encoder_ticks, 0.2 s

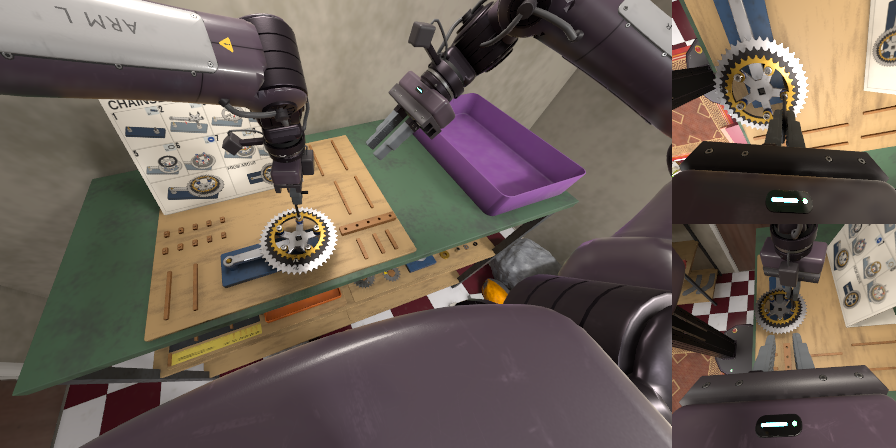R joints 121 75 -98 108 -75 50 49, 435 -218 1123, 0 71 -71, 100 0 0, 24. L joints 132 -2 -121 90 -57 42 75, 461 -54 1015, 0 0 -100, 95 -31 0, 5. Torso joints 690. Base. Camera 123 -27 1390, 53 -19 -83, -33 -94 0
3430,2898,928,3276,1193,2616,2609,24,3546,2026,674,3070,1397,2520,2898,5,690,0,0,2048

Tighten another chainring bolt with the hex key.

3432,2897,929,3275,1191,2618,2609,24,3569,2018,649,3079,1438,2539,2826,0,689,0,0,2048
